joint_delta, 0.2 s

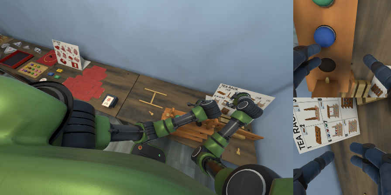R joints 26 11 109 16 -55 161, 626 -449 1089, 45 -14 -88, -88 13 -46, 24, tips 0 -21 146, 12 20 147, -12 20 147. L joints -55 27 90 -31 -90 -132, 457 -215 1054, 1 -3 -100, 100 0 0, 65, tips 0 42 146, 12 -41 146, -12 -40 146. Torso joints 730. Base. Camera 97 20 1720, 48 17 -86, 33 -94 0

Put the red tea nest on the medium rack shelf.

R500500501500500500501t500500500i500500500m500500500 L535534443524604469501t500500500i500499500m500500500 B500500500
